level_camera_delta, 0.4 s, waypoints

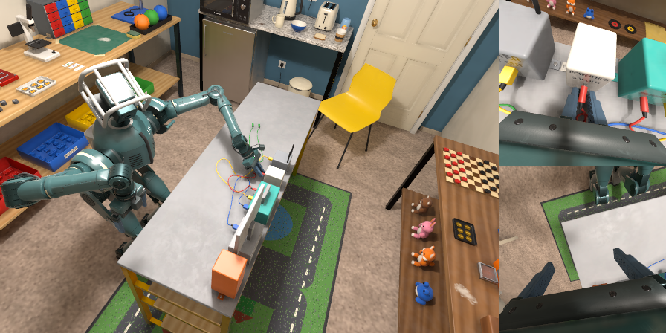R -308 899 585, 0 100 0, 38 0 93, 110. L 187 1119 1037, 62 74 -25, -37 -1 -93, 18. Base. Camera 1160, 8 72 69, 99 -11 0

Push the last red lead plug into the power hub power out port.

R500500500 L501500500500500500482 B500500500
